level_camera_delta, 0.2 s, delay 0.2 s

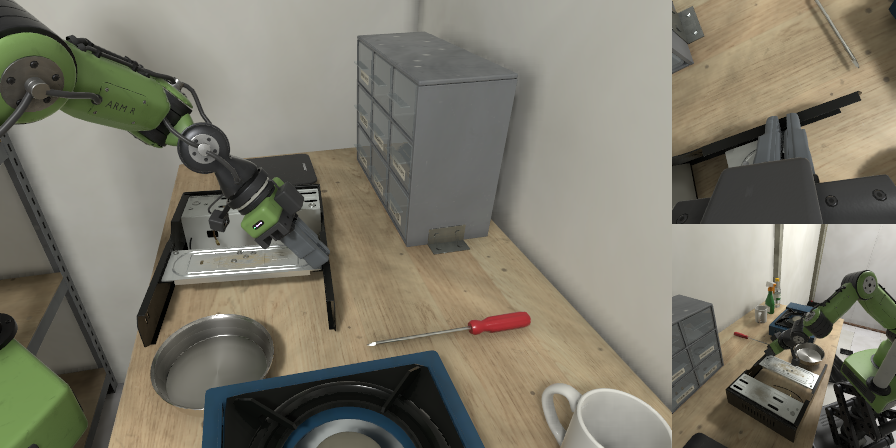R -37 396 538, 64 77 -5, -9 0 -100, 7. Camera 1335, -1 54 84, 100 2 0

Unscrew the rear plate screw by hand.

R500500500499464500493
